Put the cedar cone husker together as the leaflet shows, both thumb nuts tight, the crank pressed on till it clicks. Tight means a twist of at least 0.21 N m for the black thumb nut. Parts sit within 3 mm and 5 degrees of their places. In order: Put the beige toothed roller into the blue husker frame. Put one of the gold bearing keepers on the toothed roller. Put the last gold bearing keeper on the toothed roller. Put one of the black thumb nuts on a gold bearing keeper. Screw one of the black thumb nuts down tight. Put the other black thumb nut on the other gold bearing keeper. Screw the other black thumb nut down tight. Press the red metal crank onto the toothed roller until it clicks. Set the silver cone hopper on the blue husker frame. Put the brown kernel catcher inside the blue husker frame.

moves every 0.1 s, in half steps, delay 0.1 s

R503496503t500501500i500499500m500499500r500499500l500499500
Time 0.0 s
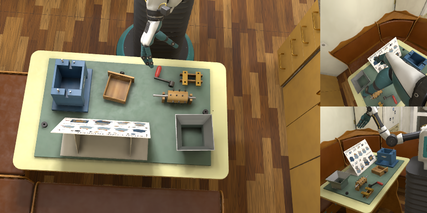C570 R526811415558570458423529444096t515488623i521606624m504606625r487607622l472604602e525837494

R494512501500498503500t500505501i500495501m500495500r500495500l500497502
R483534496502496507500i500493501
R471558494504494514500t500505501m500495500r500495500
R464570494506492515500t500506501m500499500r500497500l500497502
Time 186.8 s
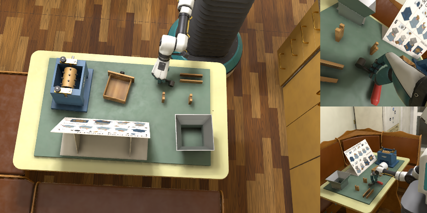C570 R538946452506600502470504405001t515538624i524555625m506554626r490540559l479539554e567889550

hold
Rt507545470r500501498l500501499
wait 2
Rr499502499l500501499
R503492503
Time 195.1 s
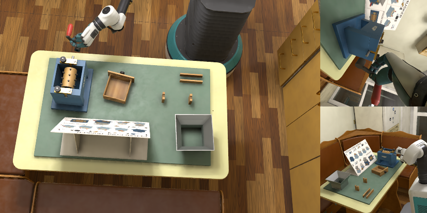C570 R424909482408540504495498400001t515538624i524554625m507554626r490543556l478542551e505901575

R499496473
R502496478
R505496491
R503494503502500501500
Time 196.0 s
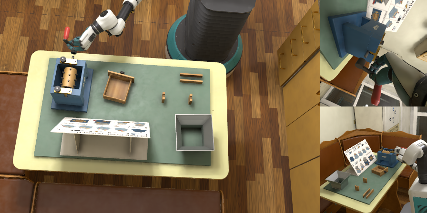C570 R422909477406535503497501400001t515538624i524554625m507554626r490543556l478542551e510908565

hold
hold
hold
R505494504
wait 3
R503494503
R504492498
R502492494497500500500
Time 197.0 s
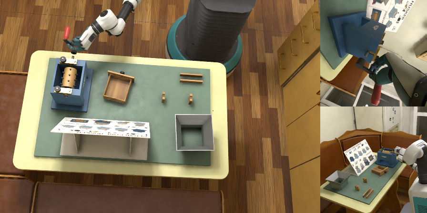C570 R422909477406535503497501400001t515538624i524554625m507554626r490543556l478542551e510908565

R503492493
R503492493497500500500
R503494493
R502494491
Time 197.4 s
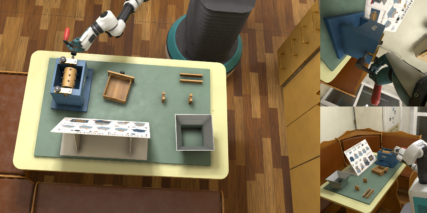C570 R422908475406535503497499400001t515538624i524554625m507554626r490543556l478542551e511909562

R502494494
R502494494
R502496494
R503494493
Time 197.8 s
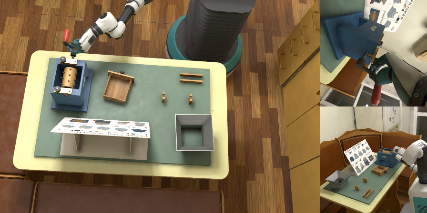C570 R422909473406535503497499400001t515538624i524554625m507554626r490543556l478542551e513909559

R503494493
R502494491
R502494491
R502492491
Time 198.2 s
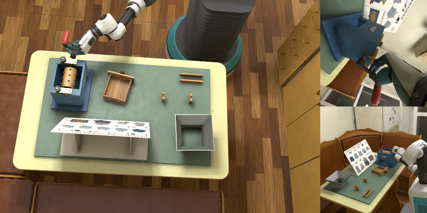C570 R422908471406535503497499400001t515538624i524554625m507554626r490543556l478542551e514910555

R503494493t506545471
R505494491
R502494491
R502494491
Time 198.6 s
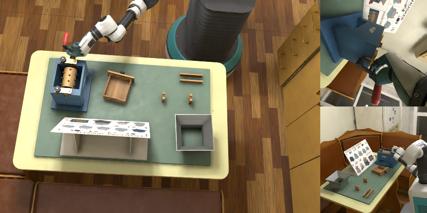C570 R422908469406535503497499400001t515538624i524554625m507554626r490543556l478542551e516910551

R502494491
R503494493
R503492490
hold
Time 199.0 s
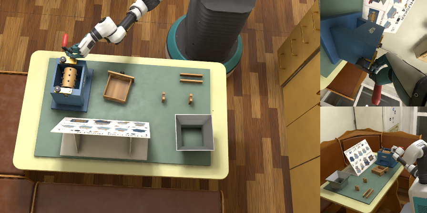C570 R422909467406535503497500400001t515538624i524554625m507554626r490543556l478542551e517909548

R505496504
R506496505
hold
hold
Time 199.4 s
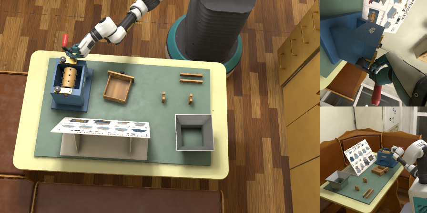C570 R422909467406535503497500400001t515537624i524553625m507554626r490543556l478542551e517909548

hold
hold
R503494503
hold
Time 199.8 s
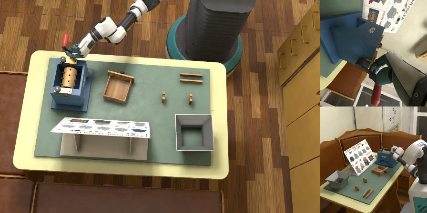C570 R422909467406535503497499400001t515537624i524553625m507553626r490543556l478542551e517909548

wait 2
Rt505541477i495479489m497480488
R504494501t502519493i498491496m499491496
Rt500499500i500501500m500501500
Rt500498500i500503500m500503500
Rt500496500i500504500m500505500
R503496503t499494499i500509500m500510499r500498504l501498502
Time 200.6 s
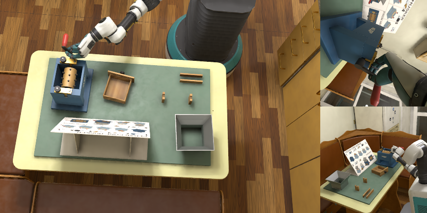C570 R422908467406534503497499400007t516534625i524556625m507556626r490543556l478542551e517909548

Ri500506500m499507499l500499503
Rt500498500r500498507l501498506
Ri500501500l500499504
R513492503t500501500i500502501r500500504
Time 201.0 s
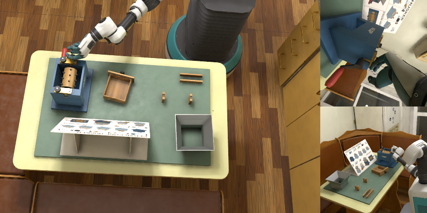C570 R422908467406535503497499400019t515529624i524562625m506564625r490541562l478540556e517909548

R527486501t500501500l500500502
R538482500r500500502
R538480500l501500502
R528470500i500499500
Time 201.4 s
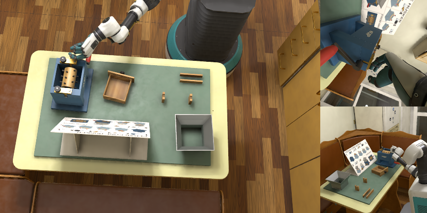C570 R428906467406534503497499400019t515530624i524564626m506564625r490541565l478540558e517911551

R514456501r500500501
R506462502
R503478503
R503494503
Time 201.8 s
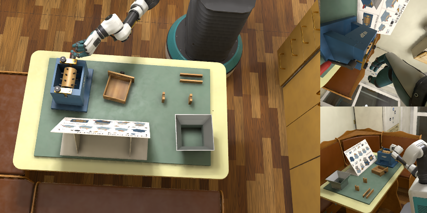C570 R429901466406535503497499400018t515530624i524563626m506564625r490541566l479540559e516910550

hold
hold
hold
Rt500499500i500502500
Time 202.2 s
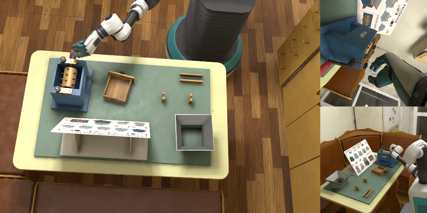C570 R429901466406535503497499400018t515530624i524563626m506564625r490541566l479540559e516910550

Rt500490502i500513502m500507502r500498505l500499501
Rt499476502i499528502m500521503r500499523l502497513
Rt500465500i498534499m498531502r498525549l499509538
Rt500469497i497526497m498531499r497560548l493541546
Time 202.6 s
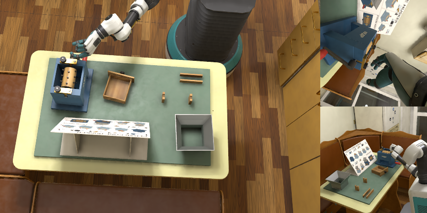C570 R429901466406535503497499400054t515513627i523585628m506578628r490538584l480536569e516910550

Ri498515496m498522497r498559527l491562528
Rr500540504l495549505
Rr500516498l499525494
Rl501510495
